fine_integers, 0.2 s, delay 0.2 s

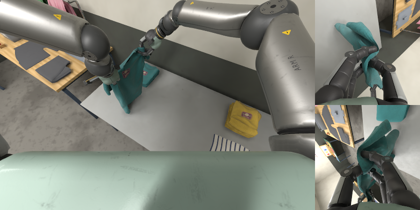R 731 93 1220, 16 66 -74, -36 -66 -66, 0, tips 0 3 140, 23 -6 142, 0 16 150, -23 -8 140. L 525 230 1221, 53 24 -81, 69 44 58, 0, tips 0 1 143, 23 12 141, 0 -13 150, -23 9 142. Base. Head 0 60. Camera 123 2 1646, 49 0 -87, 0 -100 0
73062,9265,121960,-23433,5131,-243,0,0,341,13978,2303,-622,14151,0,1557,14987,-2303,-780,14038,52479,22997,122098,13211,23362,6942,0,0,134,14256,2303,1195,14060,0,-1263,14985,-2303,908,14197,0,0,0,9,10500

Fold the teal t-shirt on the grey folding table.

72036,4045,120556,-23444,5110,-218,0,0,1495,13266,2303,-645,14141,0,-836,13967,-2303,-696,14114,51500,17737,120765,13120,23627,6787,34,0,-1676,13088,2303,1169,14117,0,1005,14016,-2303,1247,13987,6,21,4,17,10473
